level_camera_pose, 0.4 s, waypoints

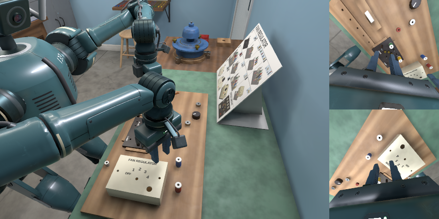R -23 428 319, 0 100 0, -72 0 -69, 30. L -64 393 558, 0 100 -2, 52 -1 -85, 30. Base. Camera 548, -2 65 76, 100 3 0
R494607330500600500428500431030 L484598389500600498552499415030 B500500500

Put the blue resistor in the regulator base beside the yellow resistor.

R508618340500600500412500452030 L484599427500600499552499415030
